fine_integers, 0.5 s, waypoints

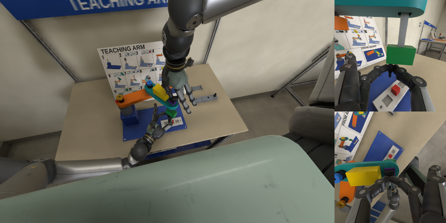R 409 -104 1100, -1 1 -100, -79 -62 0, 0, tips 0 -9 144, 23 91 138, 0 5 146, -23 94 136. L 417 -85 927, 69 -72 -5, -73 -69 -3, 3, tips 0 12 145, 23 -85 143, 0 -9 146, -23 -78 145. Base. Camera 120 -15 1487, 49 -11 -86, -22 -98 0
40856,-10371,109996,-28195,13671,169,0,0,-904,14415,2303,9126,13839,0,535,14596,-2303,9447,13613,41707,-8490,92731,17865,-7978,17249,341,0,1178,14453,2303,-8477,14267,0,-933,14607,-2303,-7812,14477,0,0,0

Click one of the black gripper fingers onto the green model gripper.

40883,-10361,109279,-28185,13661,159,0,0,-64,14083,2303,9498,13559,0,-648,14042,-2303,9474,13569,41705,-8501,92726,17861,-7979,17253,0,0,47,13922,2303,-8861,13998,0,843,13792,-2303,-7779,14491,-2,2,1
